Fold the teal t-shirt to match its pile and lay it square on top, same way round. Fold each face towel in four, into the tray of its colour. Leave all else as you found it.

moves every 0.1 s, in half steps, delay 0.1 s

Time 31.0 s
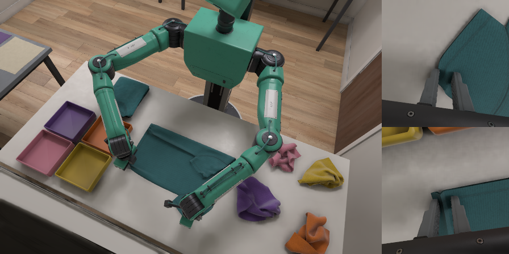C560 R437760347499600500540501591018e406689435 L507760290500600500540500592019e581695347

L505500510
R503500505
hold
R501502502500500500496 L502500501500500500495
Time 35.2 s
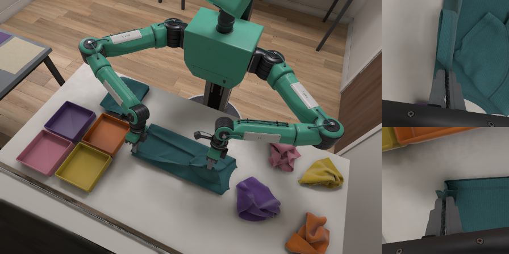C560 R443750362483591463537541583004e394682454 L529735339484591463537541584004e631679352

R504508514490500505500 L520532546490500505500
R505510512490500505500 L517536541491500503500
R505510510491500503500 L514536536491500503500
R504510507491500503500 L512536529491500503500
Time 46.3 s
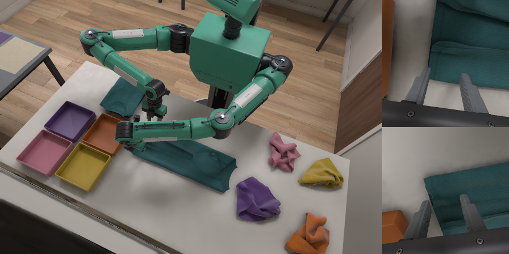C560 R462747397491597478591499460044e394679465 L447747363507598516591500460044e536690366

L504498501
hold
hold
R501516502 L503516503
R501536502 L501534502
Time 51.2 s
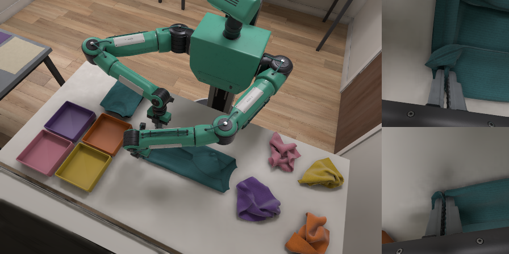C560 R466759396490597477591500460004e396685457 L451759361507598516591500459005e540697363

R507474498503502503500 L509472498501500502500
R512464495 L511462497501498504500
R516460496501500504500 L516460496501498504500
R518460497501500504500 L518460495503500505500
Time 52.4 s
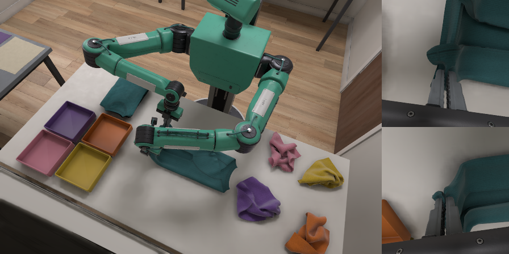C560 R482735389480596483590511457004e408669436 L466735355497598520592511462005e560687348

R554462479503502505500 L554462479502498507500
R559466476503502505500 L559464478505500506500e564488475
R562468475502500507500e562468439 L563468477505500506500
R566472474502500507500 L566472474502500507500
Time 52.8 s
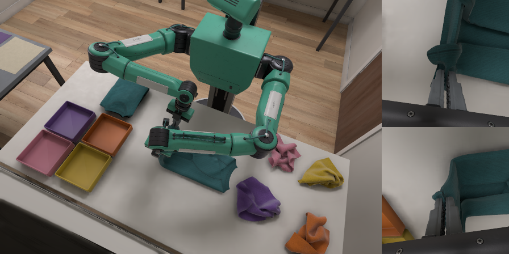C560 R494728383475596485589516457004e419663423 L479728349492597522591516463005e574684343

R569478472502502507500 L569476472502498507500
R571484471502502507500 L569482471505498506500
R571488471502502507500 L571488471505498506500
R569492471502502507500 L571494471502500507500
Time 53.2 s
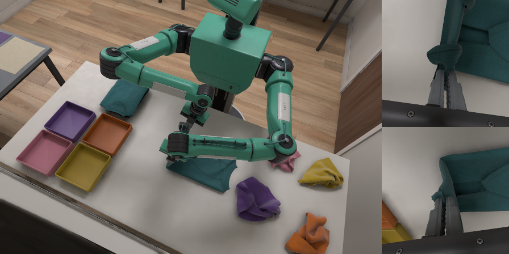C560 R506725378471595487587521456004e435659411 L491725344488596524591521464005e590685338

R571498473503502505500 L571498473502500507500e578512492
R569504472503502505500 L569504472503498505500e573512494
R566510474502500507500 L566508474503498505500e572516496
R564516473502500507500 L564516475504500507500e569518500
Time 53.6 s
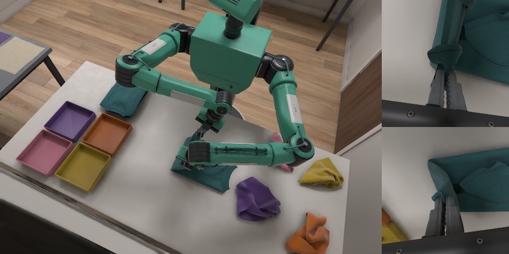C560 R521726371466594490586526455004e451659401 L506726337483595525590526465005e606688337

R562518475500502506500e542512479 L562518475504500507500e566520503
R557522477501502504500e571512471 L559520476503498505500
R554526481502502507500 L554524481503498505500
R549532481502502507500 L547530481503500505500
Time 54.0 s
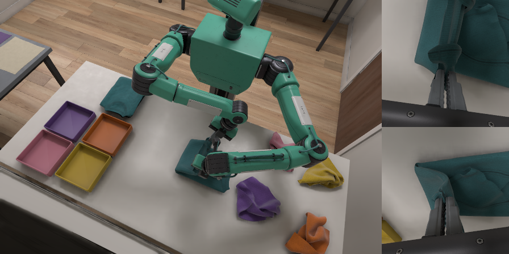C560 R533731366462592492584530454004e467661395 L519731332478594528589531467005e620691338

R544534484503500505500 L545534482503500505500
R538534484501500504500 L538534484501498504500
R535536487501500504500 L535536487500498506500
R531536488501502504500 L530536490502498507500
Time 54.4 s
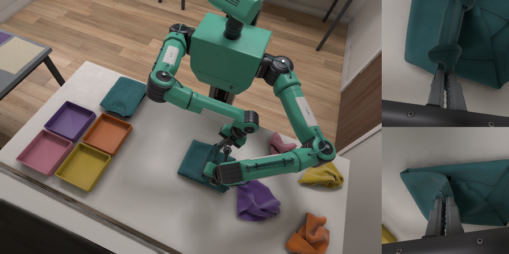C560 R542739362458591494582534455004e478667391 L527738328474592529588535468005e630697340

R526536489501502504500 L528536491
R521536492501502504500 L521536492501500504500
R518536495503500505500 L519536493501500504500
R514534496503500505500 L514534494503498505500
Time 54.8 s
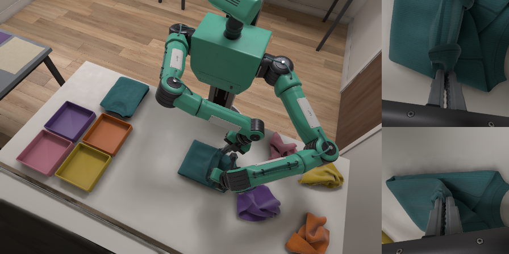C560 R547747360455589496580538454004e487672389 L532747326471591530587538469005e635701343

R511532497 L511532497
R509530498499502502500 L509530498501500504500
R506526500501502504500 L506526500501500504500
R504516501 L504516499
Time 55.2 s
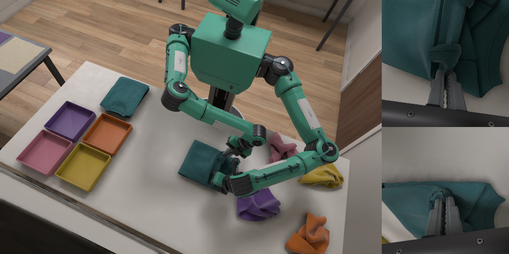C560 R550753359453588497579541454004e491676388 L535753325468589531586542470005e638705344

hold
hold
R497498503
hold
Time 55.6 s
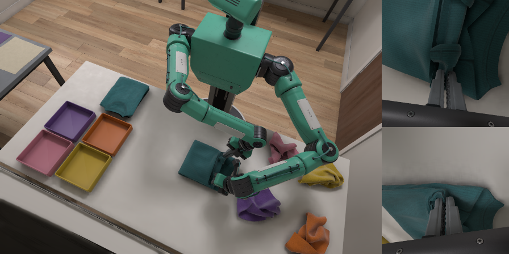C560 R550754359452588497579541454004e492677388 L535754325468589531586542470005e638706344

hold
hold
R499498504 L497498503
hold
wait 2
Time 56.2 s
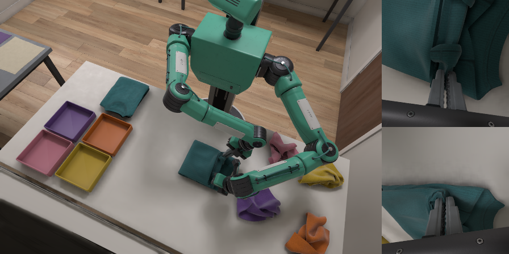C560 R550754359452588497579541454004e492677388 L535754325468589532586542470005e638706344

hold
R498496501497498495526 L499496502497500495525
R498494501495496488500 L499494502495502488500
R497496503494496486500 L497496503494504486500e476482489
R499500504492496483500 L497500503492502483500
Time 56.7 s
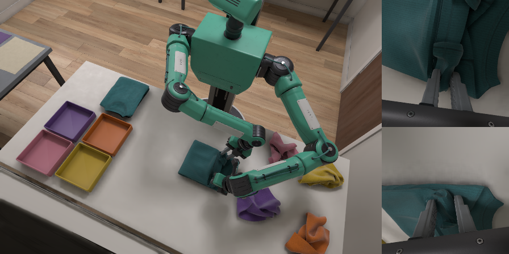C560 R549754359458591494582535455030e487676389 L534754325474592529588535468030e635704343

R502502501492496483500 L501500502492502483500
R504502499492496483497 L506500500492504483497
R511502497494496486500 L514502496494504486500
R518502495495496488497 L519500493495502488495
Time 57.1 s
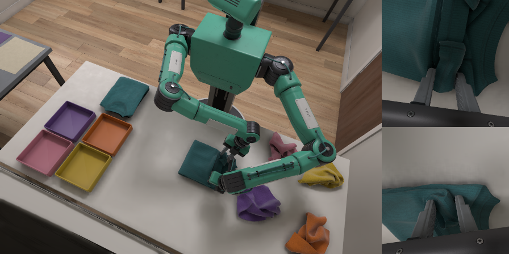C560 R551755358469594488587522455027e481676389 L536755324485596525591523464027e632701341

R523500492497498491500 L523498492495502490500
R524500490495498490497 L523498492495502490497
R523500492495496490500 L523500492495502488500
R523500492495496490500 L523500492495502488500
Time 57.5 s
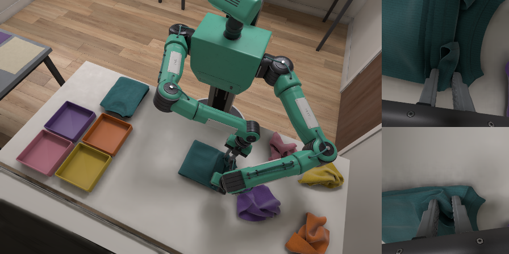C560 R555755356475596485589516456021e482678389 L540755322492597522591516463020e632699341

R524500490495498490500 L523500492495502490500
R524500490495498490500 L524498490495502490500
R525500493497498489500 L524498490497502491500
R523498492497496489500 L526498491497502491500
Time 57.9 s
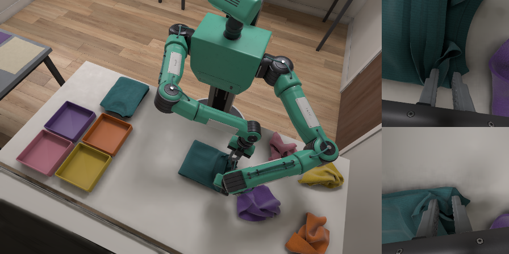C560 R561755354484597481590507458021e483679388 L546755320500598519592507461020e633698341

R524498490495496490500 L526500491495502490500
R523496492494498492500 L523498492495502490500e499484498
R516486496 L516486496e497482497
R506472500499500498500 L506470500499500498500e500490500
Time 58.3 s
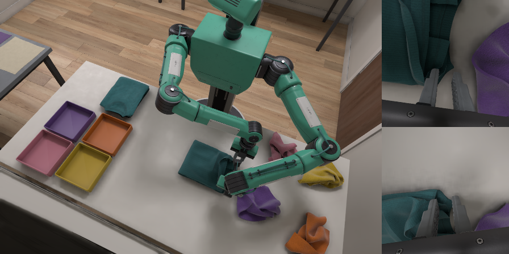C560 R565755352489597478591501459021e484681388 L551755318506599516591501459020e634695341

R502464501 L501462502e498492499
R497466503501500498518 L497466503501500498519e496490499
R483464509 L483464508e485488495
R468458516500500500531 L466458515500500500534e474482490
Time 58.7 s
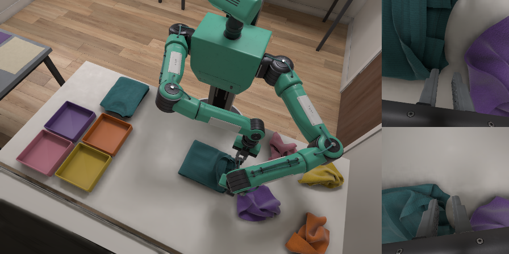C560 R565747352490597478591500459039e482676389 L550747318507598516591500460039e633693341

R459456519 L458456521
R461460520 L463458520
R476470512 L476470512
L491490508
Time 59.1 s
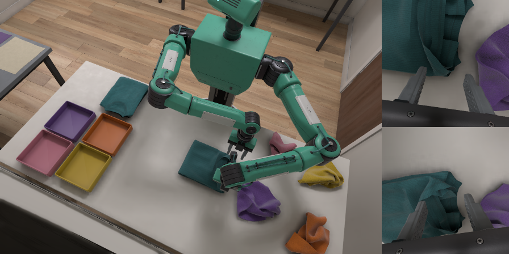C560 R557740355490597478591500459056e474672391 L543739321507598516591500459056e628689340

hold
hold
L499498502
R492498506498500499497 L494498505498500499497
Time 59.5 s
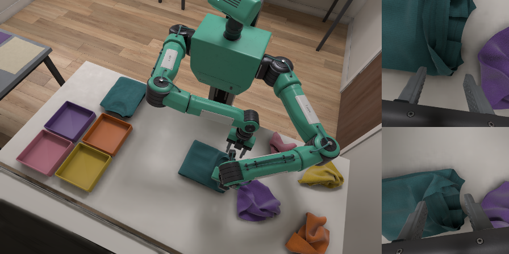C560 R558740355490597478591500459056e474672391 L543739321507598516591500460056e628689340

R466502517497498495500 L467502519497500495500e465492492
R435506529496498493500 L435506535496502493497
R415508533497498491497 L419506543497502491500
R413510535497498491494 L418508544497502491497
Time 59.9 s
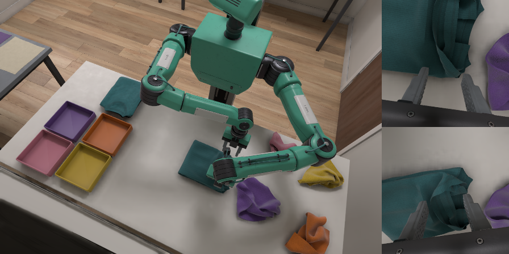C560 R549741359494597476592496460050e460672394 L534740326510598514591496459050e616689338

R419508534497498491500 L423508542497502491500
R420508537497496491497 L422508544495502490496
R418508536497496491500 L422508544495502490500e405496503
R416508536497498491497 L420506545497502491497e404492507
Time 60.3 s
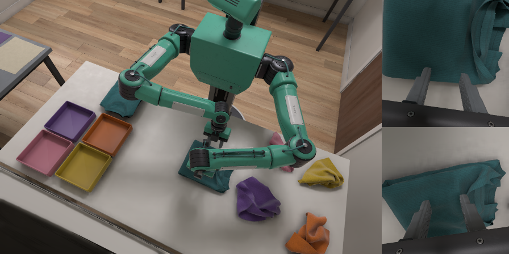C560 R529743367502596473592487463044e439674403 L516743336519598511590487458043e598689338

R416508536497498491500 L420506543496502493500
R423508534496498493500 L425508540496502493500
R452504521 L453504526
R483500509 L485500510499500498500
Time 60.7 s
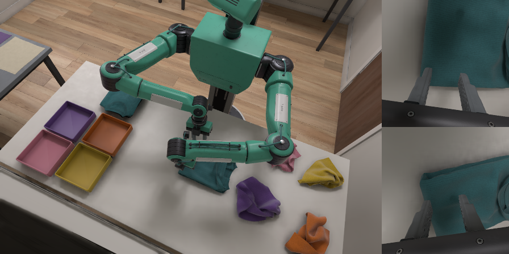C560 R515745373508595470592481464041e423677416 L501744343524597508588482457040e581688340

R502498501502500501500
hold
hold
R500514500e501504498 L499512502
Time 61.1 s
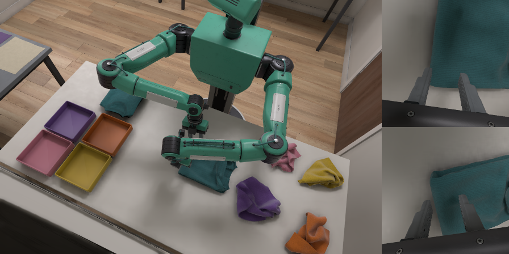C560 R514745373508595471592482464041e422677416 L501744343525597508588481457040e580688340

R500528500 L501526502
R502534499 L502534501
R501534498 L502534501
R501534498 L502534501
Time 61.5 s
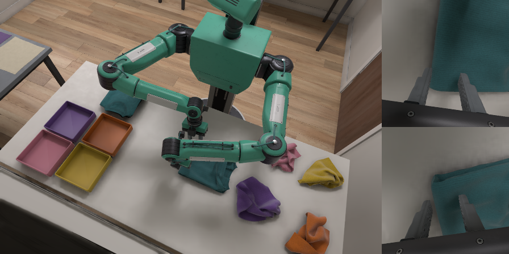C560 R514750373508595471592482464041e423680415 L501750343525597508588481457040e580692341

R500532500 L502532501
R502522501 L502522501
R501514502 L501514502
R501508502 L501508502
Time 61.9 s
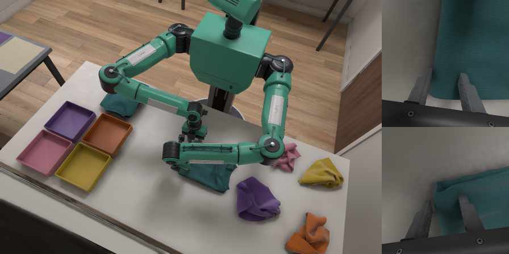C560 R514756372508595471592482464041e423684415 L501756343525597508588481457040e580695341

R502506501 L501508502
R502506501 L501506502
R502506501 L502506501e496500501
R499506502 L502508501e496498501
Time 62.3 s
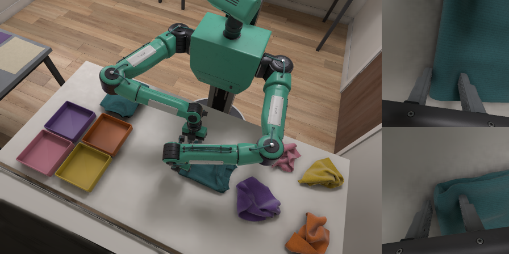C560 R514758372508595471592482464041e423685414 L501758343525597508588481457040e580696341

R499506502 L500506500
R501506502 L501504502
hold
hold
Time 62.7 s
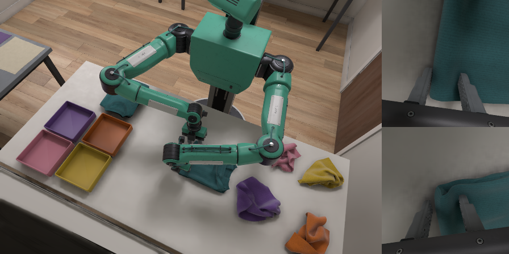C560 R514759372508595471592482464040e423686414 L501759343525597508588481457040e580695341

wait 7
R504506501 L504502499
R506506500500500500495 L507502498500500500495
R509504498 L509502497
R511502497501500498495 L509500498500500500495
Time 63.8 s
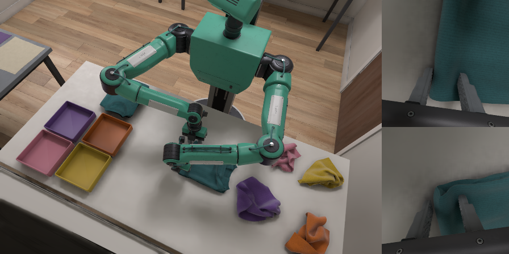C560 R514759372507595471592482464035e424686414 L502759343525597508588481457035e581696341

R511502497 L511500497
R509502498500500500495e511498493 L509500498500500500495
R509502498 L509500498
R509500498500500500495 L509500498500500500495
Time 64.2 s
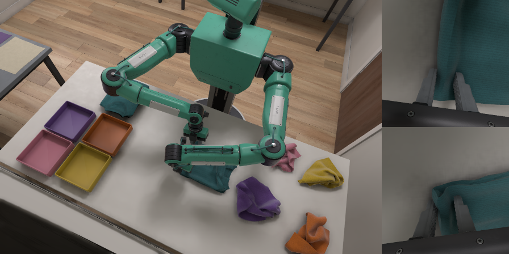C560 R516759371508595471592481464026e425685413 L503759342525597508588481457026e582696340

R509500498 L509498497
R508502500500500500495 L507500498500500500495
L506500500
R503502503499500502496 L504502501500500500497
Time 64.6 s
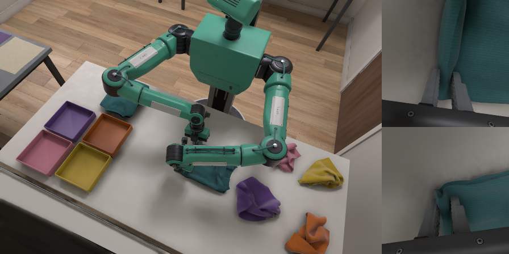C560 R518758371508595470591481464017e426685412 L504759341525597508588481457017e583696340

R501502502
R501502502502500501496 L502502501500500500495
hold
R501504502500500500497 L502502501500500500497
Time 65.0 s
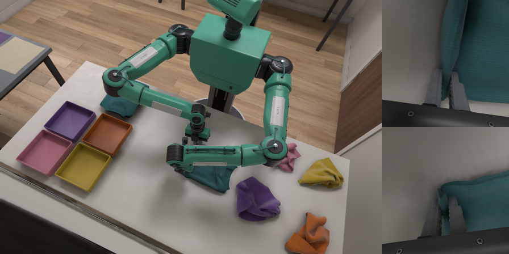C560 R518758371508595471591481464011e426685412 L505759341525597508588481457011e584696340

hold
R501502502502498501497 L502502501500500500497
hold
R501504502500500500500
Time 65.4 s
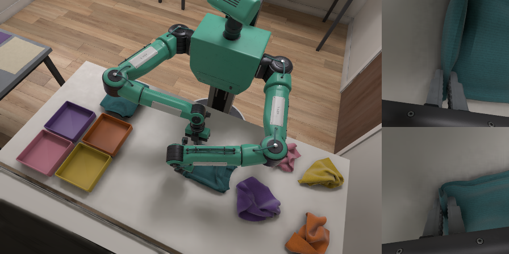C560 R518758371508595471592481465008e426685412 L505759341525597508588481457008e583696340

hold
hold
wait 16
R501494502501500502500 L502492499499500502500
R503486503 L504482499501500502500
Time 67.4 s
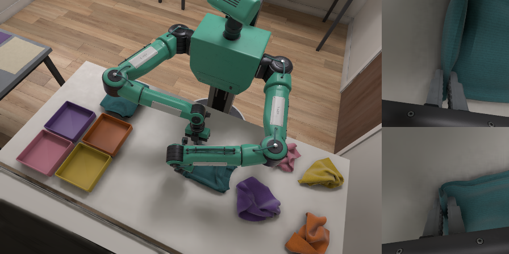C560 R518758371508595470592481464008e426685412 L505758341524597508588481457008e584696340

R504480501503500503500 L504478499501500502500
R504478501503500503500 L504476501501500504500
R504476501501500504500 L504474501
R504474501501502504500 L504474501501498502500
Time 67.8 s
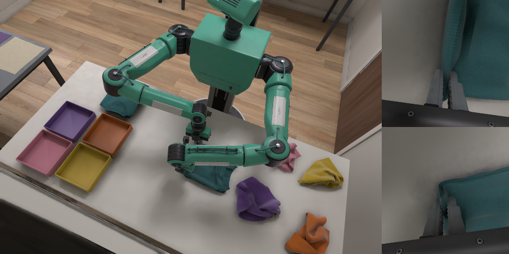C560 R518754371506596472592484464008e428682411 L505754341522597509589484457008e586694339

R508466500 L506466500501498502500
R511460497501502502500 L511458497501500504500
R514454496503500505500 L514454496501500504500
R514454496503500505500 L514454496503500505500
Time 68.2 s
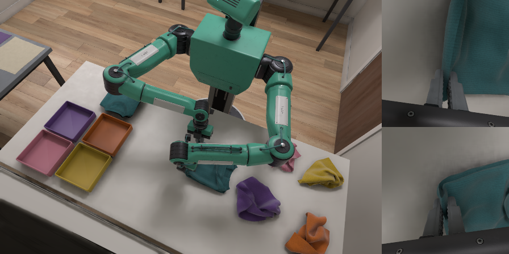C560 R520747370503596472592486463008e431677409 L507747340520598510590486458008e590691338

R513454498501500504500e519466493 L512454495503498505500e515478498
R511454497501502504500 L511454497
R513454498503502505500 L511454497501500504500
R513454498 L511454497503500505500
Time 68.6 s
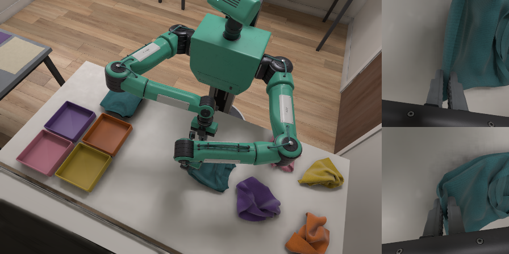C560 R522737369499597474592490462008e435670408 L509736339516598512590490458008e593686338

R511452497503502505500 L511454497503498505500
R509452498503502505500 L509452498501498504500
R509452498503502505500 L509450498501500504500e515478500
R509452498501500504500 L509452498503500505500e512464502
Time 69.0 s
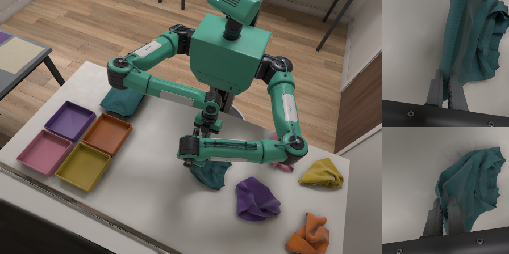C560 R525727368496597476592494461008e438664407 L512727338512598513591494459008e597682338

R509450498502500507500 L509452498503498505500e512454503
R508452500502502507500 L507452498503498505500e513462504
R509450498503502505500 L509450498503498505500
R506450500503502505500 L509450498503498505500
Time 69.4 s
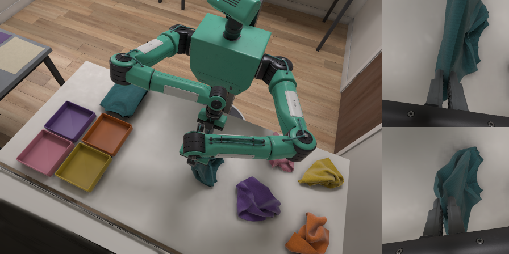C560 R526718367492597477592498460008e442657406 L513718338509598515591498459008e600674338

R500446500501500502500 L502446499501498504500
R494442500499496502500 L496442499499496502500e493458508
R489440501500496500500 L492440500e490442514
R489442501500496500500 L494442498500496500500e488452511
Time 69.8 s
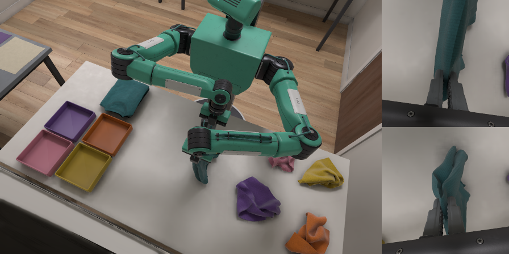C560 R526705367491597478592500461008e443652409 L513705337507598516592500461008e600666340

R493464502 L496462499
R498486501 L500486500
hold
hold
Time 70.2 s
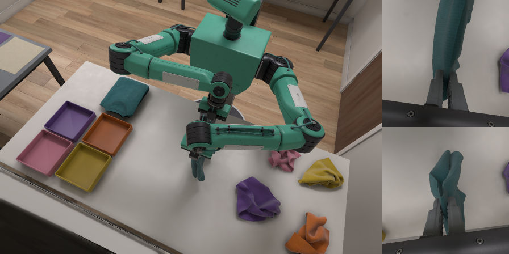C560 R525701366491597478593500462008e442650410 L513701336507598516593500462008e600663341

hold
hold
R501500502
R503500503
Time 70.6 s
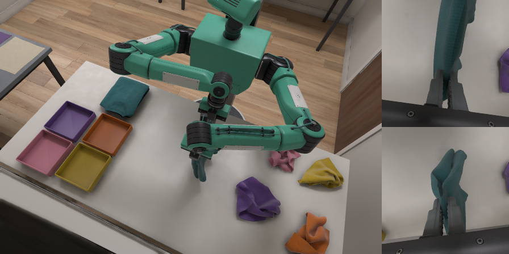C560 R525701366491597478593500462008e442650410 L513701336506598516593500462008e600663341

hold
hold
hold
hold
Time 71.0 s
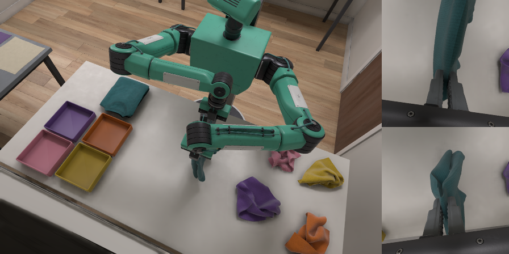C560 R525701366491597478593500462008e443650410 L513701336507598516593500462008e600663341

hold
hold
hold
hold
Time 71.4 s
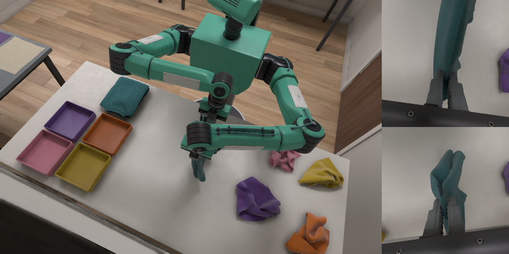C560 R525701366491597478593500462008e443650410 L513701336507598516593500462008e600663341

hold
hold
hold
hold
R484492497500486500500 L498492493500486500500
